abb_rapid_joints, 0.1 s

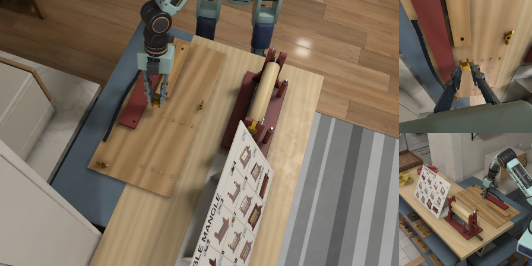R joints 9 49 -28 91 47 38 -57, 589 -263 84, 27 -1 -96, 8 100 1, 26. Torso joints 436. Base. Camera 1169 -136 1108, -42 2 -91, -8 100 5
MoveAbsJ [8.9,48.8,-28.1,90.7,46.9,38.1,-57.2], vmax, fine, tool0;
g_MoveTo 25.9;
Set_torso [436.3];
Set_base [0.0,0.0,0.0];

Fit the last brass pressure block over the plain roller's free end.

MoveAbsJ [4.5,43.2,-30.3,94.5,43.1,40.2,-60.4], vmax, fine, tool0;
g_MoveTo 14.7;
